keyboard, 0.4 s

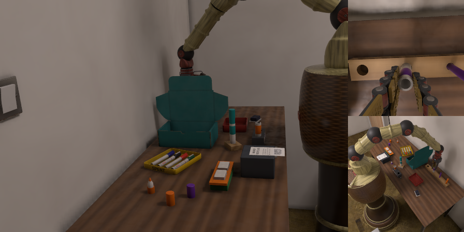R 45 438 1773, 0 100 0, 28 0 96, 22. Base. Camera 531, -2 26 97, 100 7 0

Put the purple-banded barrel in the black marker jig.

> d6 r33 s4 x4
